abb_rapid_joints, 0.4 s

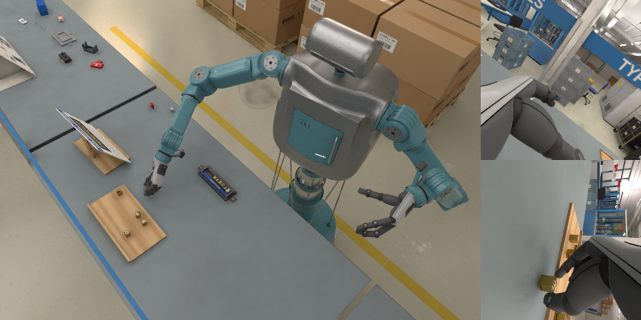R joints 45 59 -57 80 39 -25 -21, 596 -444 29, 47 -48 -75, 71 70 0, 16, tips 15 25 124, 15 69 125, 6 43 74. L joints 2 53 36 139 78 -61 88, 417 281 384, 39 -89 -25, -90 -42 8, 96, tips 15 12 123, 21 -106 124, 4 -106 125. Torso joints 357. Base. Camera 1039 290 1251, -51 -34 -79, -59 80 3
T_ROB_R: MoveAbsJ [44.8,58.7,-57.0,80.3,39.4,-24.5,-20.9], vmax, fine, tool0;
T_ROB_R: g_MoveTo 16.5;
T_ROB_R: Set_thumb [14.7,24.8,124.2];
T_ROB_R: Set_index [15.1,69.1,125.4];
T_ROB_R: Set_middle [6.5,43.3,74.3];
T_ROB_L: MoveAbsJ [1.5,52.5,36.0,138.7,78.3,-61.0,87.8], vmax, fine, tool0;
T_ROB_L: g_MoveTo 96.0;
T_ROB_L: Set_thumb [15.1,11.9,123.1];
T_ROB_L: Set_index [21.2,-105.6,124.3];
T_ROB_L: Set_middle [4.1,-106.1,125.3];
Set_torso [356.8];
Set_base [0.0,0.0,0.0];

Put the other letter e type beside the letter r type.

T_ROB_R: MoveAbsJ [44.7,58.3,-57.1,79.7,39.2,-24.2,-21.0], vmax, fine, tool0;
T_ROB_R: g_MoveTo 5.9;
T_ROB_R: Set_thumb [15.1,31.3,124.2];
T_ROB_R: Set_index [15.2,60.4,125.5];
T_ROB_R: Set_middle [6.5,43.3,74.4];
Set_base [-0.1,-0.2,0.0];
